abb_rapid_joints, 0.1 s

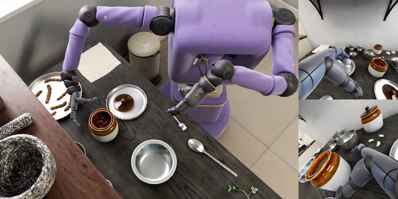R joints 22 100 -60 81 -145 -47 -41, 447 -576 69, 40 86 -31, 83 -48 -27, 83, tips 17 -31 90, 26 113 92, 7 113 92. L joints 96 -2 -65 91 -123 69 -95, 497 -196 285, -19 -61 -76, -95 31 -1, 83, tips 17 11 104, 26 -92 107, 7 -92 107. Torso joints 219. Camera 1010 -272 1155, -51 -3 -86, -4 100 -1
T_ROB_R: MoveAbsJ [21.7,99.6,-60.1,80.8,-145.4,-46.6,-40.6], vmax, fine, tool0;
T_ROB_R: g_MoveTo 82.6;
T_ROB_R: Set_thumb [17.2,-31.0,90.4];
T_ROB_R: Set_index [26.3,113.1,92.0];
T_ROB_R: Set_middle [7.2,113.1,92.0];
T_ROB_L: MoveAbsJ [96.4,-1.7,-65.0,91.4,-122.9,69.3,-95.0], vmax, fine, tool0;
T_ROB_L: g_MoveTo 82.6;
T_ROB_L: Set_thumb [16.8,10.8,104.2];
T_ROB_L: Set_index [26.3,-91.8,106.6];
T_ROB_L: Set_middle [7.2,-91.8,106.6];
Set_torso [218.8];

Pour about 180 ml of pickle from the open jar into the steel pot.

T_ROB_R: MoveAbsJ [22.1,99.3,-59.3,83.1,-145.3,-43.9,-41.4], vmax, fine, tool0;
T_ROB_R: g_MoveTo 82.4;
T_ROB_R: Set_thumb [17.2,-31.3,90.1];
T_ROB_R: Set_index [26.3,113.2,92.0];
T_ROB_R: Set_middle [7.2,113.3,91.9];
